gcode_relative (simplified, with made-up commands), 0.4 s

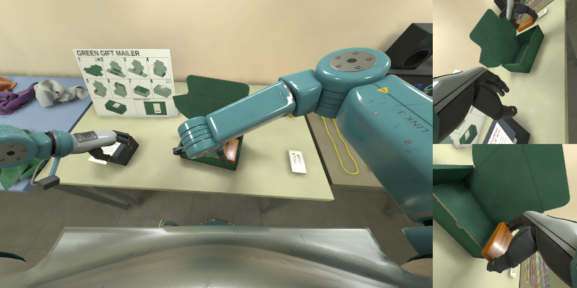R 387 -42 139, -9 -34 -94, 97 -26 0, 85, tips 15 -1 124, 21 99 125, 4 99 125. L 365 315 151, 13 1 -99, -71 70 -9, 37, tips 15 -21 124, 21 -73 125, 4 -73 125. Base. Head 0 57. Camera 132 0 566, 54 0 -84, 0 -100 0

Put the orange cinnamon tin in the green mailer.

T1 G91 G1 X62.3 Y67.8 Z-2.9 A0.1 B0.1 C-0.2 S70.4
T2 G91 G1 X0.0 Y0.0 Z0.0 A0.0 B0.0 C0.0 S37.4
